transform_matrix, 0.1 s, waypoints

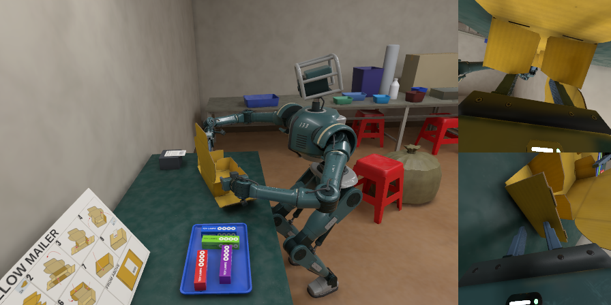R 540 -228 59, 19 69 -69, 19 67 72, 36. L 508 109 82, 1 -96 -26, 100 1 -1, 63. Base. Camera 765 1159 672, -22 -89 -39, -97 26 -4
right matrix: -0.963 0.187 0.191 0.540 0.268 0.669 0.693 -0.228 0.002 0.719 -0.695 0.059; gripper: 0.036
left matrix: -0.013 1.000 0.010 0.508 0.262 0.013 -0.965 0.109 -0.965 -0.010 -0.262 0.082; gripper: 0.063
base: 0.000 0.000 0.000

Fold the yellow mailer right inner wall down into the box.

right matrix: -0.963 0.160 0.217 0.540 0.267 0.679 0.684 -0.208 -0.038 0.716 -0.697 0.070; gripper: 0.046
left matrix: -0.026 1.000 0.010 0.510 0.273 0.017 -0.962 0.110 -0.962 -0.022 -0.273 0.074; gripper: 0.064
